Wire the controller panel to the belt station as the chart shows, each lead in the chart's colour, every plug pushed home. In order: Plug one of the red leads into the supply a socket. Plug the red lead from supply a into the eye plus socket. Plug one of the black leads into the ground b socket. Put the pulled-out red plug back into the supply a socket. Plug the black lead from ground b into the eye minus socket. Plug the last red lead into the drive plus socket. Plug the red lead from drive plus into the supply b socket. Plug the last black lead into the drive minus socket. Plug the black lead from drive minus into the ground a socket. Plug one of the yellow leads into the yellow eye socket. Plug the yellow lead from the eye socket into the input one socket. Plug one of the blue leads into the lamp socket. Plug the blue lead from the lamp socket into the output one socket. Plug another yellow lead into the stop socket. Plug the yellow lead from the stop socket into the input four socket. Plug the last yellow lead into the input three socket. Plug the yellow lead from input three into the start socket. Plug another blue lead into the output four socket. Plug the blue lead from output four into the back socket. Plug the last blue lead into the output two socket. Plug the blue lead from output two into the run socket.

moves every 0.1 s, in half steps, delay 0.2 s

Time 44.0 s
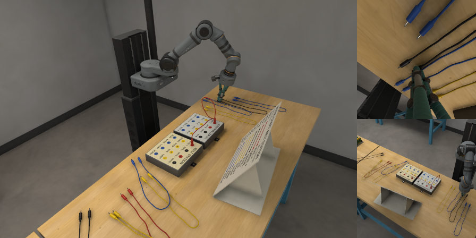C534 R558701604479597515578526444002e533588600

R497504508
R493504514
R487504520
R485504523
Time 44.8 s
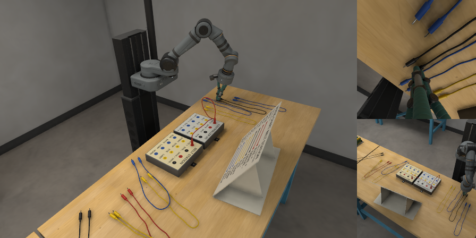C534 R556701609480597515579525443002e532586603

R484504525
R485506523
R485506523
R484506525
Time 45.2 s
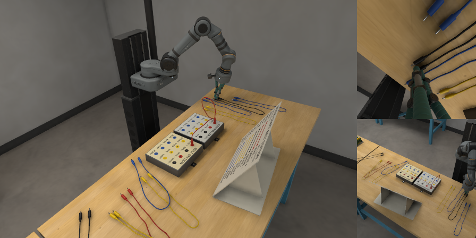C534 R553701613480597515579525443002e530585606

R484506525
R484504525
R486500522
R490494515
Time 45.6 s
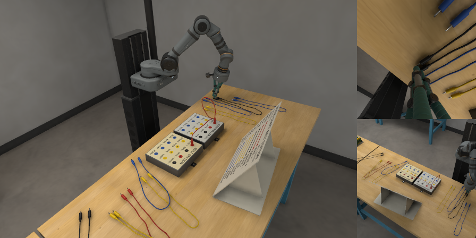C534 R551701618480597515579525443002e529583609

R496484507
R500474500
R504468498
R505470496
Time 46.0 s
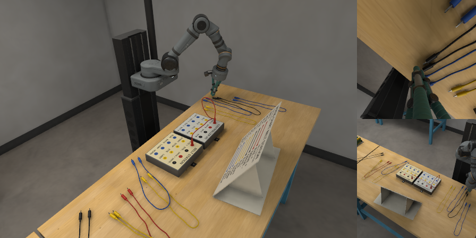C534 R549699621479597515578526444002e527581610

R504482498
hold
hold
hold
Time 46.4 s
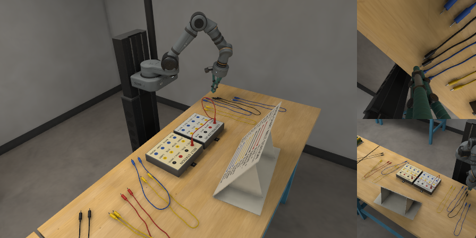C534 R550694621479597515578526444002e525579610

R508500491503500499522
R518500480504500501500
R533500467508500503500
R546500456508500505500
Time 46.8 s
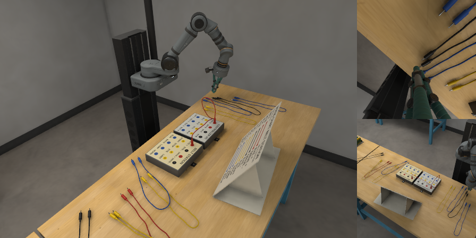C534 R551694619479596517578527444006e526580608

R550500449505500508500
R549500453502500508500
R538502467500500507500
R524502478
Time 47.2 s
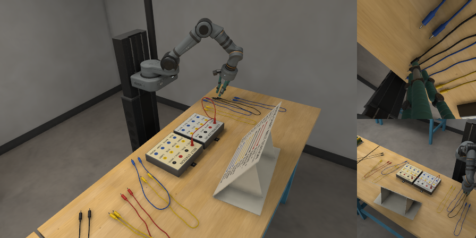C534 R562693608474594521577534446024e535589601

R512500489
R504500498498500499500
hold
hold
